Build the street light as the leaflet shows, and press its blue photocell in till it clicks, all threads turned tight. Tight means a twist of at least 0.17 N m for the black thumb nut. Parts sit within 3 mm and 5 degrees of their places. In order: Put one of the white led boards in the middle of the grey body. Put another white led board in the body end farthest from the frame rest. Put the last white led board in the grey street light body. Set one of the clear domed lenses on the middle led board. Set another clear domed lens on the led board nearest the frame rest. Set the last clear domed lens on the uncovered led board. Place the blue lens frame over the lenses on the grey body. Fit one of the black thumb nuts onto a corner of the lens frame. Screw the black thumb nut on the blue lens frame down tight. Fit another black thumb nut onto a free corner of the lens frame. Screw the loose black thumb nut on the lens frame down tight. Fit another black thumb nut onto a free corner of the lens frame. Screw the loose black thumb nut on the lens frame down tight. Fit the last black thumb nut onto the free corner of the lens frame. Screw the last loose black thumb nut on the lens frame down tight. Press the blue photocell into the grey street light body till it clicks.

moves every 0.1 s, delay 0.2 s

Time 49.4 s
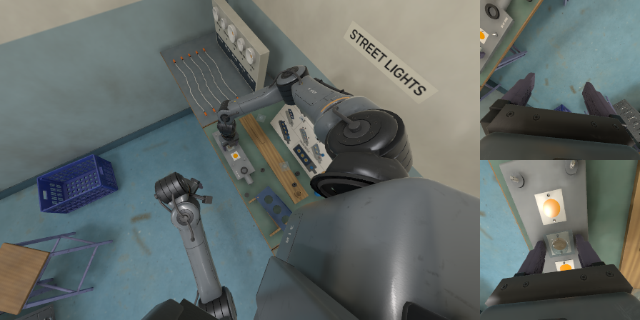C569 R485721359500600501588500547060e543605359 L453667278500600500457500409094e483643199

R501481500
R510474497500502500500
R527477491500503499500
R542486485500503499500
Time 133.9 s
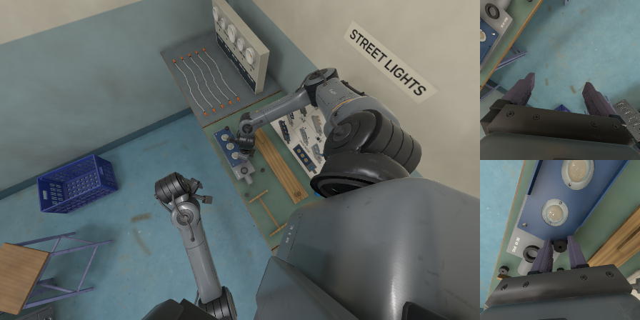C569 R506717340500600500535500594031e565606358 L453667278500600500457500409094e483643199

R500500500500445500500
R500500500500449500500
R500500500500468500500
hold
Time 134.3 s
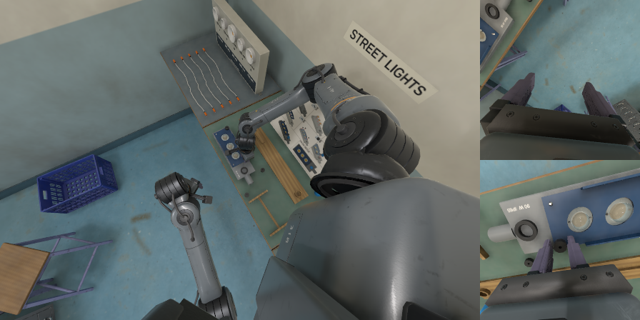C569 R506717340500600500445499584031e563603359 L453667278500600500457500409094e483643199

hold
hold
R500500500500500500489
R500500500500501500500
R500500500500502500500
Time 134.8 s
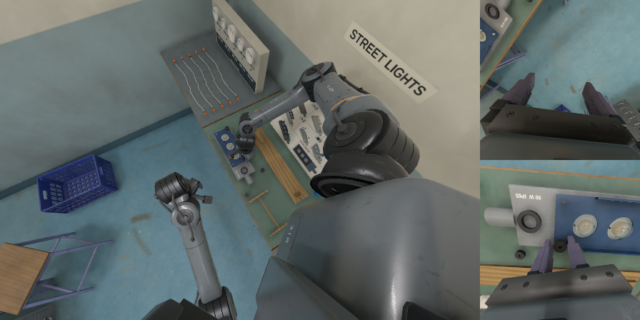C569 R506717340500600500431499572031e563602360 L453667278500600500457500409094e483643199

R500500500500507500500
R500500500500525500500
R500500500500544500500
R500500500500553500494
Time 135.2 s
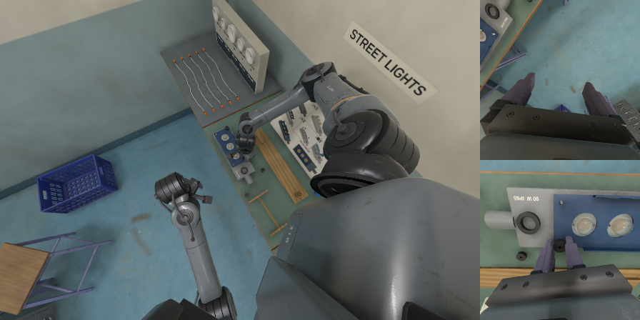C569 R506717340500600500438499579024e563602360 L453667278500600500457500409094e483643199

R500500500499555500500
R500500500499555500500
R500500499500554500500
R500500499500554500500
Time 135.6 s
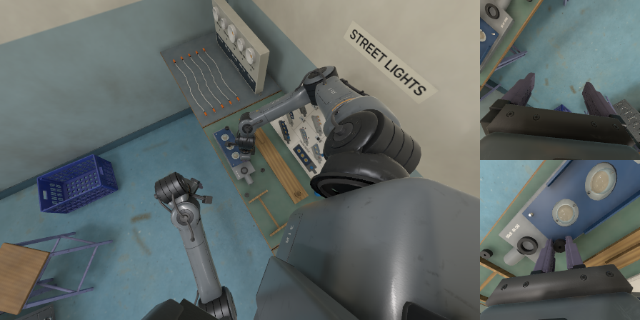C569 R506717340500600500513500599024e565605358 L453667278500600500457500409094e483643199

R500500499500554500500
R500500499500555500500
R500500499500555500500
R500500499500554500500
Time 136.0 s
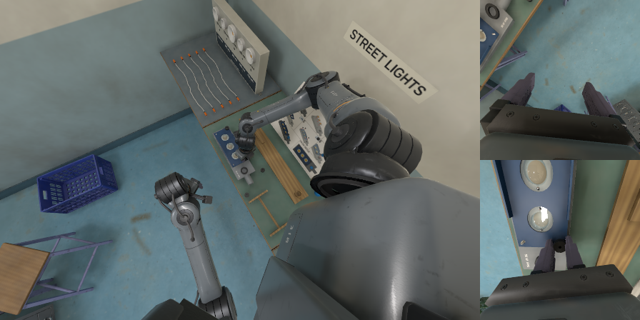C569 R506717340500600500575500566024e567607356 L453667278500600500457500409094e483643199

R500500499500554500500
R500500499499555500500
R499500499500555500500
R499500499500554500500
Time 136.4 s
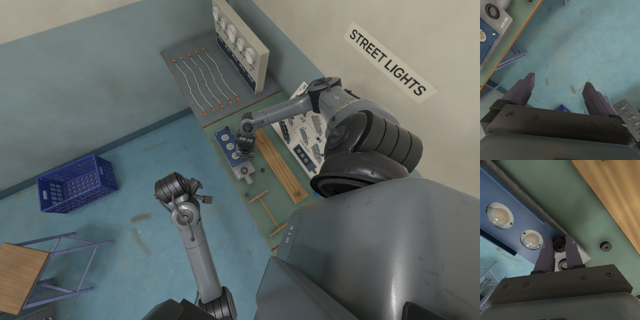C569 R506717340500600500598500479024e569610354 L453667279500600500457500409094e483643199

R499500499500554500500
R499500499500555501500
R499500499500555501500
R499500499500554501500
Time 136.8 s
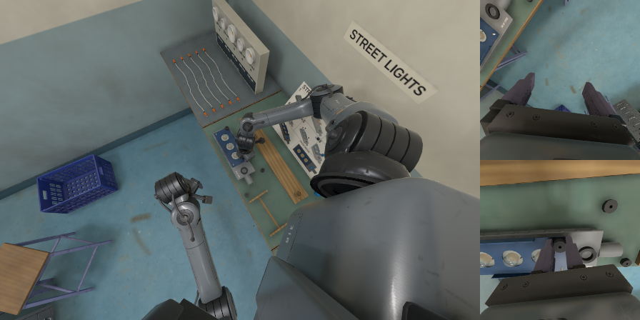C569 R506717340500600501551500414024e572614350 L453667279500600500457500409094e483643199

R499500499500554500500
R499500499500555500500
R499500500500555501500
R499500500500554501500
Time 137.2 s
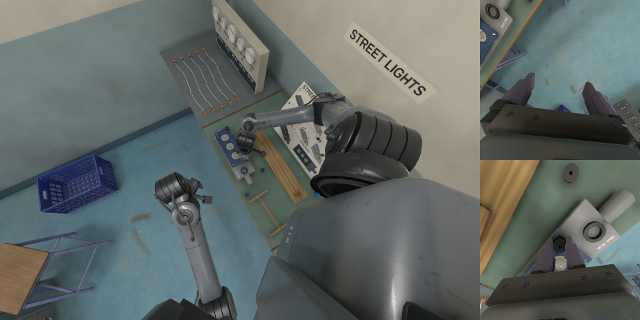C569 R506717340500600500471501404024e574618346 L453667278500600500457500409094e483643199

R499500500500554501500
R499500500500555500500
R499500500500551500500
R499500500500531501500
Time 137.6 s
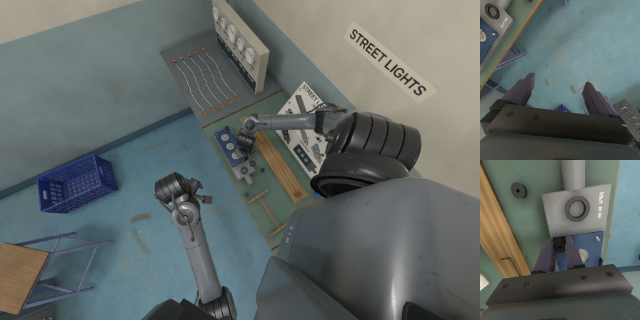C569 R506718340500600500410500457024e577624339 L453667278500600500457500409094e483643199

R499500500500511501500
hold
hold
hold
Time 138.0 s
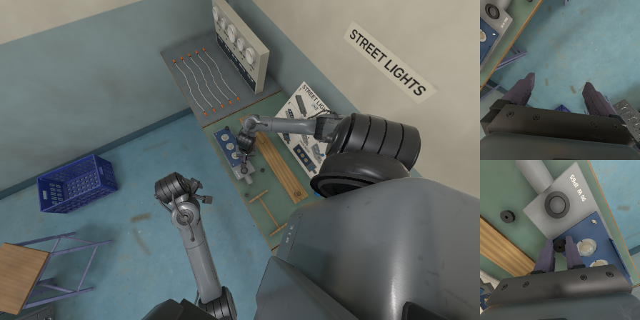C569 R506718340500600500400500495024e578628334 L453667278500600500457500409094e483643199

hold
R499500500500499500510
R499500500500499500507
R499500500500498501500
R499500500500493501500
R499499500500475500500
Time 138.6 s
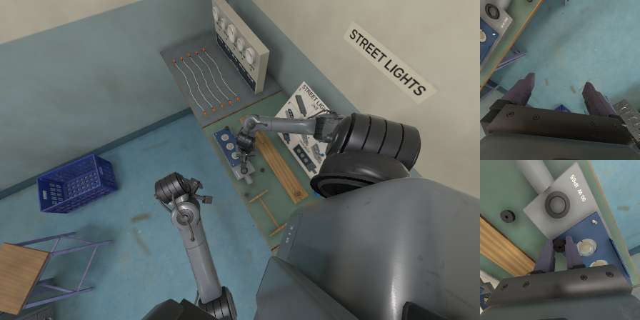C569 R506718340500600500400500494024e577628334 L453667278500600500457500409094e483643199

R499499500500455500500
R500500500500446500500
R501500500500445500500
R500500500500445500500
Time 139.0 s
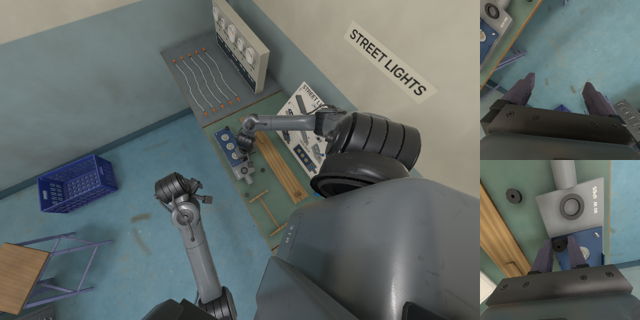C569 R505717340500600500414500449031e577625338 L453667278500600500458500409094e483643199

R500500500500446500500
R500500500499446500500
R500500500500445500500
R500500501500445500500
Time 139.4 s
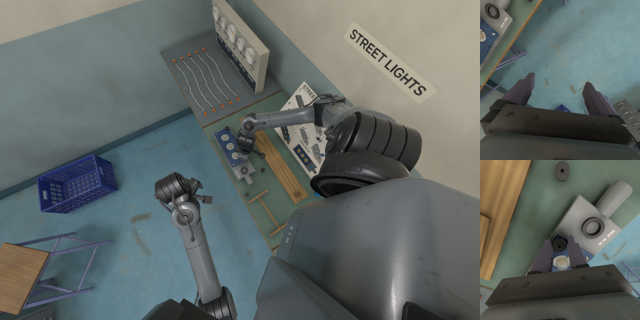C569 R506717340500600500480500402031e575619345 L453667278500600500457500409094e483643199

R501500500500445500500
R500500500500445500500
R500500500500445500500
R499500500500445500500
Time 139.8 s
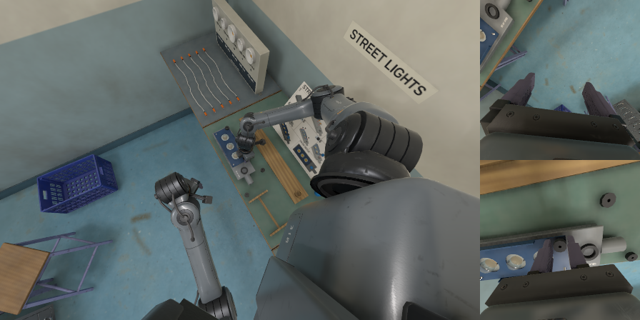C569 R506717340500600500551500414031e572614350 L453667278500600500457500409094e483643199

R500499500500445500500
R500499500500446500500
R500500500500445500500
R500500499500445500500
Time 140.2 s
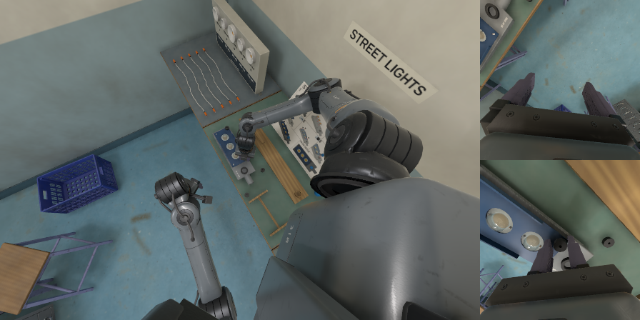C569 R506717340500600500600500490031e569611353 L453667278500600500457500409094e483643199

R500500500500445500500
R500500501500445500500
R500500500500445500500
R500500499500445500500
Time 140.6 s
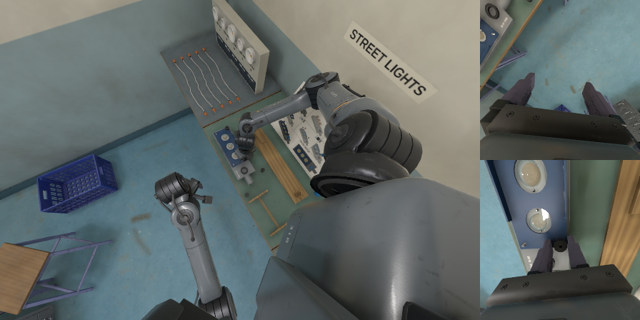C569 R506717340500600500574500567031e567608356 L453667278500600500457500409094e483643199

R500500500500445500500
R500500501500446500500
R500500500500450500500
R500500500500468500500
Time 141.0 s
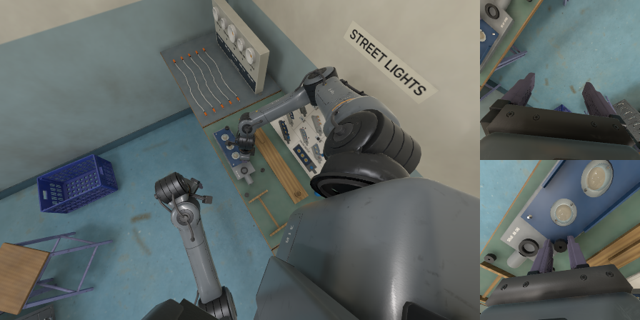C569 R506717340500600500500500600031e565605358 L453667278500600500457500409094e483643199

hold
hold
R501500500500500500500
hold
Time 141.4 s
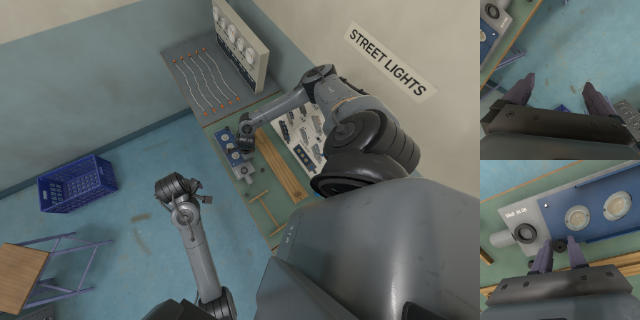C569 R506717340500600500462500593031e563604359 L453667278500600500457500409094e483643199

R500500500500500500489
hold
R499500500500501500500
R500500500500502500500
R500500500500507500500
R500500500500524500500
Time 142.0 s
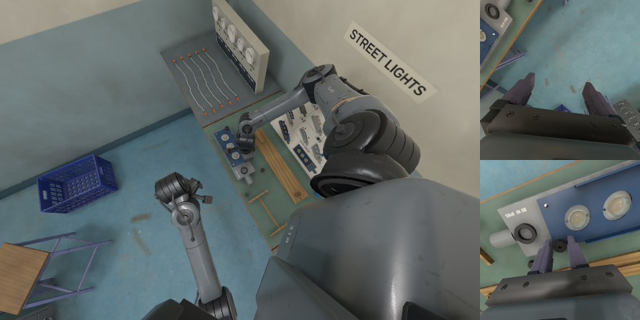C569 R506717340500600500463499593030e563604359 L453667278500600500457500409094e483643199

R500500500500542500500
R500500500500550500494
R500500500500551500500
R500500499500551500500
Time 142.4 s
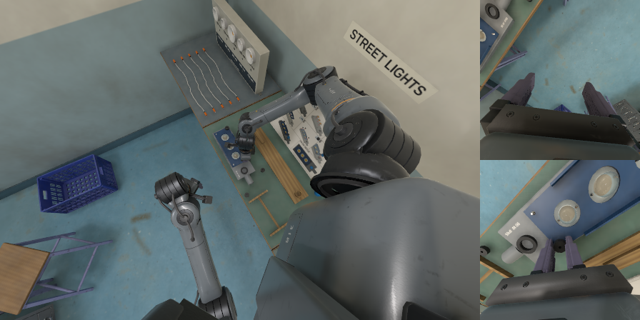C569 R506717340500600500507500600024e564605358 L453667278500600500457500409094e483643199

R500500499500551500500
R500500499500551500500
R500500499500551500500
R500500499500551500500
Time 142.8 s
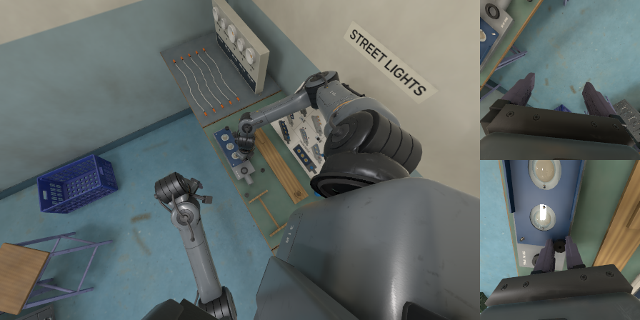C569 R506717340500600500568500573024e566607356 L453667279500600500457500409094e483643199

R500500499500551500500
R500500499500551500500
R500500499500551500500
R499500499500551500500
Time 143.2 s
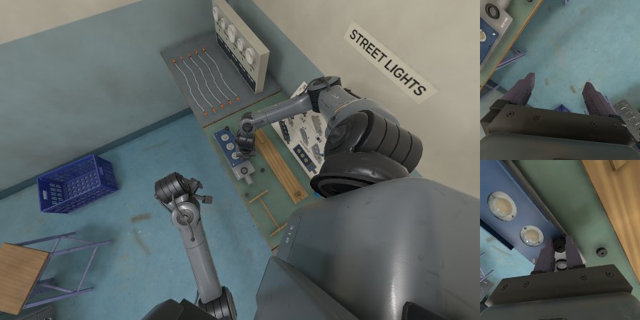C569 R506717340500600500600500495024e569610354 L453667278500600500457500409094e483643199

R499500499500552500500
R499500499500552500500
R499500499500551500500
R499500499500551500500
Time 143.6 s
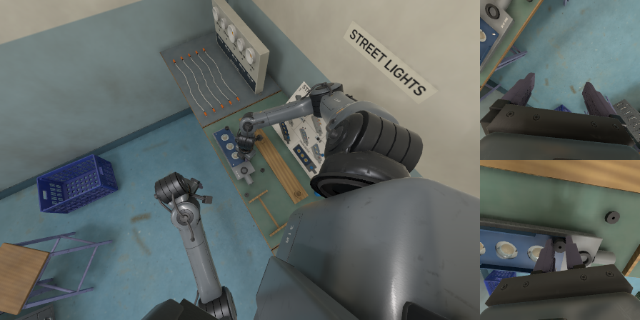C569 R506718340500600500574500433024e571613351 L453667278500600500457500409094e483643199

R499500499500551501500
R499500499500551501500
R499499499500551500500e504508491
R499499500500551500500
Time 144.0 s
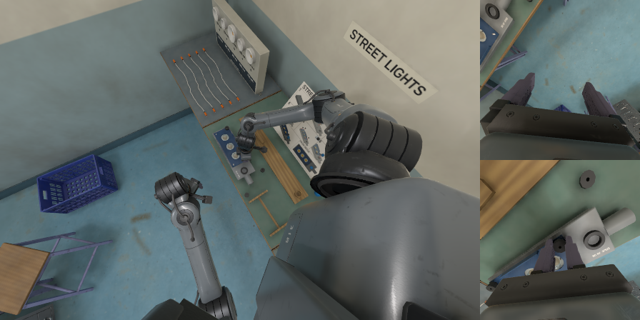C569 R506718340500600500496500400024e574617347 L453667278500600500457500409094e483643199

R499499500500551500500
R499499500500551500500
R499499500500551500500
R499499500500551500500
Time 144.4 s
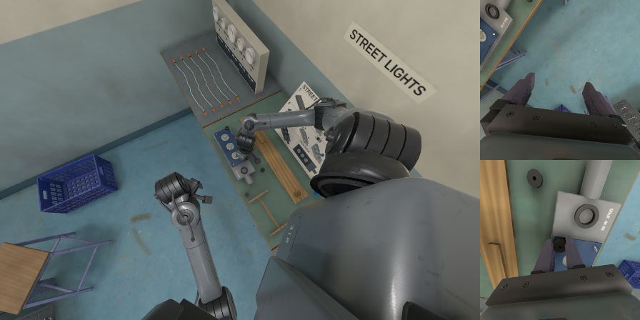C570 R506722334500600500428500431024e576626337 L453672272500600500458500409094e484647193

R499499500500548500500
R499499500500530500500
hold
R499499500500501500500
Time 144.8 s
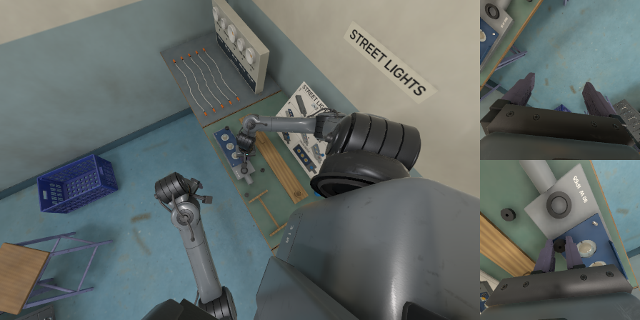C570 R506722334500600500400500496024e578632329 L453672272500600500458500409094e484647193

hold
R499499500500500500510
R499499500500500500507
hold
R500500500500498500500
R501500500500493500500
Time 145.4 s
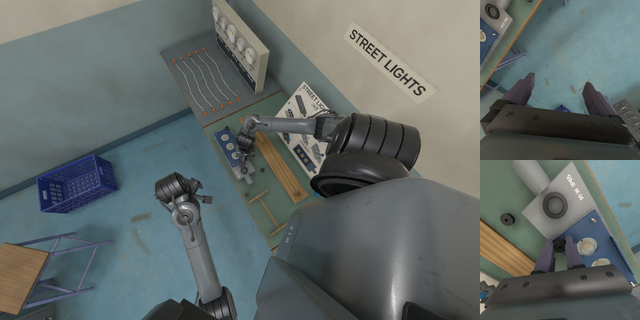C570 R506722334500600500400500499028e578632328 L453672272500600500458500409094e484647193

R501500500500476500500
R500500501500458500500
R500500501500450500500
R500500500500449500500
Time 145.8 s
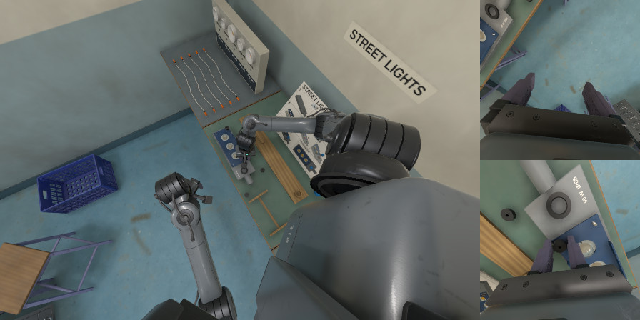C570 R506722334500600500402500482031e578631330 L453672272500600500458500409094e484647193

R500500499500448500500
R500500500500448500500
R500500500500449500500
R500500500500449500500
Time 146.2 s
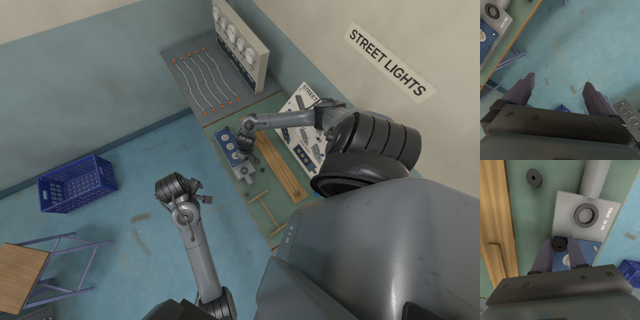C570 R506722334500600500442500418031e576626337 L453672272500600500458500409094e484647193

R500500500500449500500
R500499500500449500500
R500499500500449500500
R500500500500448500500
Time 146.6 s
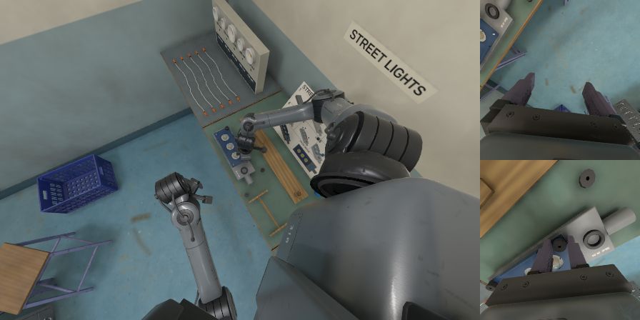C570 R506722334500600500507500400031e574621342 L453672272500600500458500409094e484647193

R500500500499448500500
R500500500500449500500
R500500500500449500500
R500500500500449500500
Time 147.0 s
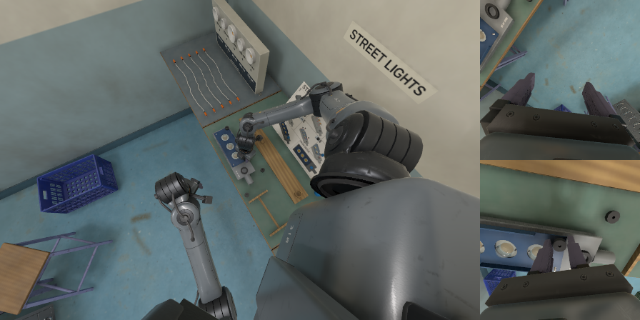C570 R506722334500600500581500442031e571617346 L453672272500600500458500409094e484647193

R500500500500449500500
R500500500500448500500
R500500500500448500500
R500500500500449500500
